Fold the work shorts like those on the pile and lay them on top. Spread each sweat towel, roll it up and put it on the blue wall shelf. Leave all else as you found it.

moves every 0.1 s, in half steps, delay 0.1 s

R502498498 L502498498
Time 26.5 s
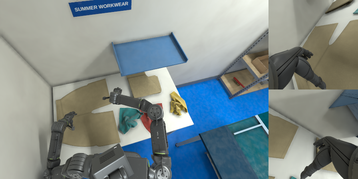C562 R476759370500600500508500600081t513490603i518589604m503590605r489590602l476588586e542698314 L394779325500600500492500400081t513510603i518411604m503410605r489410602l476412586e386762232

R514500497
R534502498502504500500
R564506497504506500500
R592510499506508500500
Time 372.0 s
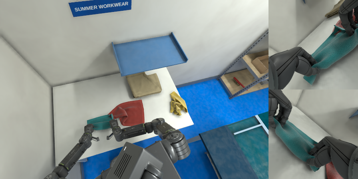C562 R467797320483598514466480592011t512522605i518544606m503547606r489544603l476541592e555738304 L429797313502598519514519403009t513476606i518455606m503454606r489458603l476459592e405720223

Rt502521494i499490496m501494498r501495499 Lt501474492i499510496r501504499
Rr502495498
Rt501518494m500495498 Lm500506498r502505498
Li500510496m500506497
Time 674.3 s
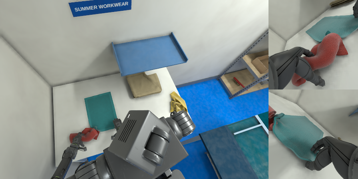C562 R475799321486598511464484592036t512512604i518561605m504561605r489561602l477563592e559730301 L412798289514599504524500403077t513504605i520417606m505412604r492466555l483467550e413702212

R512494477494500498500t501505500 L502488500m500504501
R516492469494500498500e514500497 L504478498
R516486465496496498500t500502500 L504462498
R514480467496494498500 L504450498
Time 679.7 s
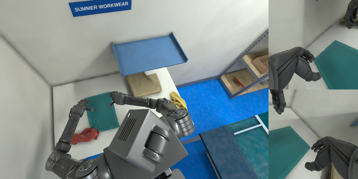C562 R469762367492600497452498588043t512512604i518567605m504567605r489567602l477569592e559714335 L423760351508600502522500402042t513488604i518433605m504433605r490433602l476431591e415706255

R491464569498500500500 L521472575
R494470557498500498500 L519476563
R497480538 L513482543
R497488518
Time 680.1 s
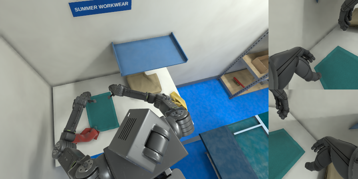C562 R467757379492600496452500588043t512512604i518567605m504567605r489567602l477569592e555710339 L426756363507600501522499402042t513488604i518433605m504433605r490433602l476431591e419705266

L505494508
R500496500
hold
hold
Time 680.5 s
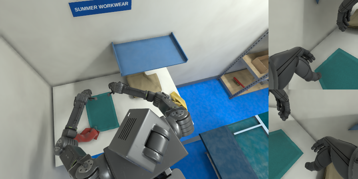C562 R467756380493600496452500588043t512512604i518567605m504567605r489567602l477569592e555710340 L427755365507600501522500402042t513488604i518433605m504433605r490433602l476431591e419705267

L502500498
R502506498e498506504 L502508498e500506502
R502520498e500520504 L502522498e500520502
R502538498e498538502 L502538498e500538504
R502556498e498550500 L500554498e502552504
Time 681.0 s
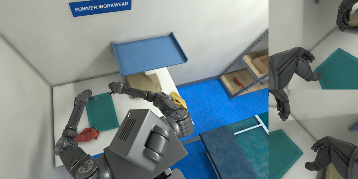C562 R467758380493600496452500588043t512512604i518567605m504567605r489567602l477569592e555712340 L427758365507600501522500402042t513488604i518433605m504433605r490433602l476431591e419708267

R502566498e496558498 L500564498e504558504
R502566498e498558498 L502564498e504558504
R502560498e498556498 L502560498e504558504
R502554498e498554500 L502554498e502554504
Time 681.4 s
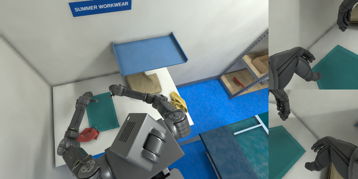C562 R467769380493600496452500588043t512512604i518567605m504567605r489567602l477569592e555722340 L426768365507600501522500402042t513488604i518433605m504433605r490433602l476431591e420718267

R502550498e498554500 L502550498e500554504
R502550498e498554500 L502552498e500554504
R502550500e498554500 L502550498e500554504
R502542500e498552504 L502542500e498552502
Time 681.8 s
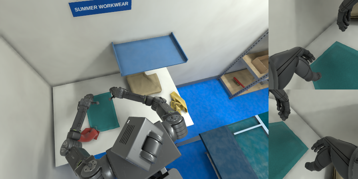C562 R467777380493600496452500588043t512512604i518567605m504567605r489567602l477569592e555731340 L427777365507600501522500402042t513488604i518433605m504433605r490433602l476431591e419727267

R502528498e498536504 L502526500e498536502
R500512498
hold
hold
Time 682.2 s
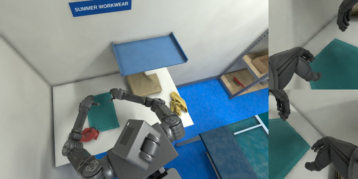C562 R467782380493600496452500588043t512512604i518567605m504567605r489567602l477569592e555736340 L427782365507600501522500402042t513488604i518433605m504433605r490433602l476431591e419731267

hold
B502501499
B510507497
B522516494
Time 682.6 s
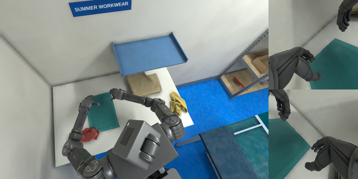C562 R467782381492600496452500588043t512512604i518567605m504567605r489567602l477569592e553736341 L426782366507600501522500402042t513488604i518433605m504433605r490433602l476431591e417731269

B532524491
R490504503 B537527490
B535526491
B527520493
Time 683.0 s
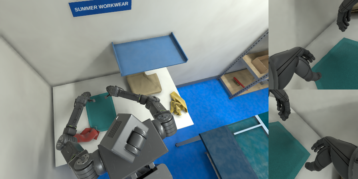C562 R454783390493600496455500589043t512512604i518567605m504567605r489567602l477569592e539736348 L413782376507600501519500402042t513488604i518433605m504433605r490433602l476431591e402731280

B513510496
L513490491
hold
hold
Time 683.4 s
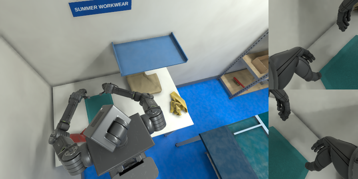C562 R450782393492600496455500590043t512512604i518567605m504567605r489567602l477569592e537736350 L409782379507600501518500402042t513488604i518433605m504433605r490433602l476431591e398731281

hold
hold
hold
hold
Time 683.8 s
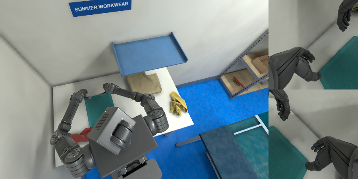C562 R450782393493600496455500590043t512512604i518567605m504567605r489567602l477569592e536736350 L409782380507600501518500402042t513488604i518433605m504433605r490433602l476431591e398731282

hold
hold
hold
hold
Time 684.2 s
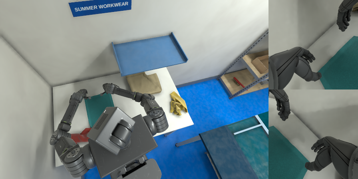C562 R450782393492600496455500590043t512512604i518567605m504567605r489567602l477569592e537736350 L409782379507600501518500402042t513488604i518433605m504433605r490433602l476431591e398731282

hold
R502506498 L502506498
R504514498500502500500 L504514498
R504526498500504500500 L504526498500498500500
